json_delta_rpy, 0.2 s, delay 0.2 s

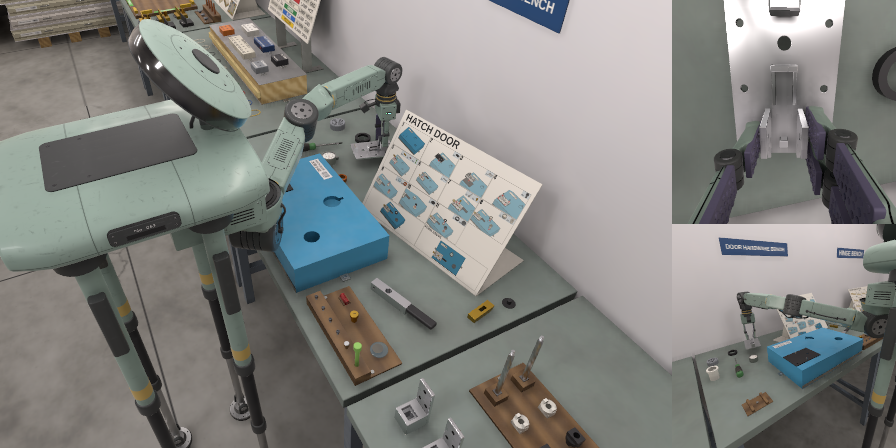R 809 360 84, 1 0 -100, 29 96 0, 35. Base. Camera -23 -908 1042, 34 66 -67, 89 -46 0

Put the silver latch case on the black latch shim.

{"arm": {"position": {"x": -8.9, "y": -3.1, "z": 3.6}, "rotation": {"roll": 0.1, "pitch": 0.2, "yaw": -8.6}, "grip": 0.21}}
